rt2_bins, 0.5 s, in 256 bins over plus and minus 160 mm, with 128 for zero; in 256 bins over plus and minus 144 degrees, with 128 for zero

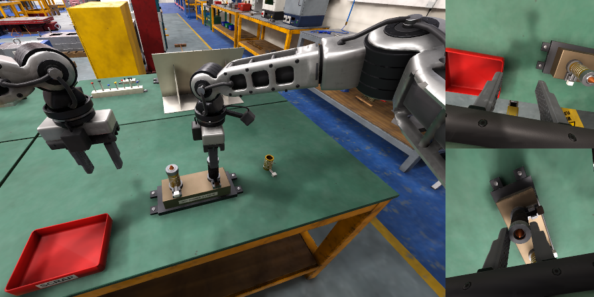R 490 -84 931, 0 0 -100, -99 10 0, 31. L 475 166 983, 0 0 -100, -1 -100 0, 50. Base. Camera 122 -20 1286, 74 -18 -65, -24 -97 0

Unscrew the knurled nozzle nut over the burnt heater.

0 127 127 128 128 128 182 255 128 128 128 128 128 128 140 128 128 128
